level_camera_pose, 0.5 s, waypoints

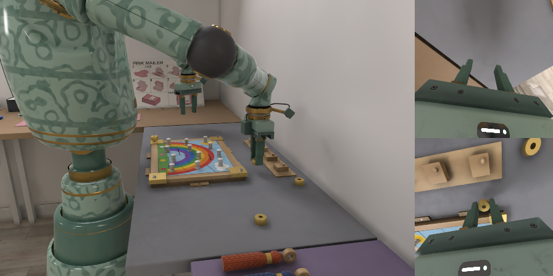R 137 315 824, 0 100 -1, 23 -1 -97, 25. L -83 272 1295, 0 100 -1, -74 -1 -68, 50. Base. Camera 357, 0 29 96, 100 1 0
R534579456500600499523499403025 L479568574500600499426499432050 B500500500

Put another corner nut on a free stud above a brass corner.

R523572486499600499592500461000
